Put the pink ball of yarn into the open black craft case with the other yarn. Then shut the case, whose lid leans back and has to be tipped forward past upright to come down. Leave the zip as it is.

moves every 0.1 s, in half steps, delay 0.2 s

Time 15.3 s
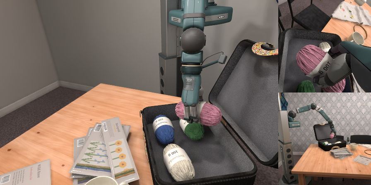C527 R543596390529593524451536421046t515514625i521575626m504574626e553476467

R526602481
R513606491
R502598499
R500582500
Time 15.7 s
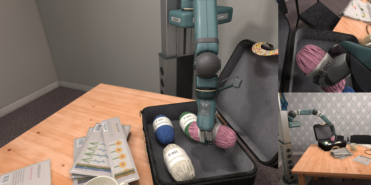C527 R551614383529592527454538420046t515514625i521575626m504574626e557496462

R498560499
R498540499
R498520499500500500500
hold
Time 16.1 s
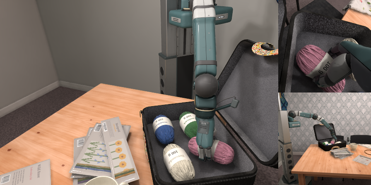C527 R551629383529592526454537420046t515514625i521575626m504575626e558514462

hold
R499500502
hold
hold
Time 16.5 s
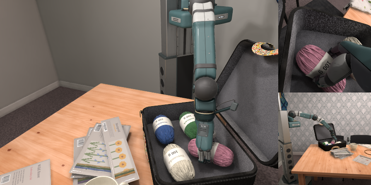C527 R551631383529592526454538420046t515514625i521575626m504574626e558517463

hold
Rt499492499i500505500m500504500
Rm500505501
Rt499494500i499505500m500505501
Ri500505500m500505501
Rt500499500i500505500m500505501
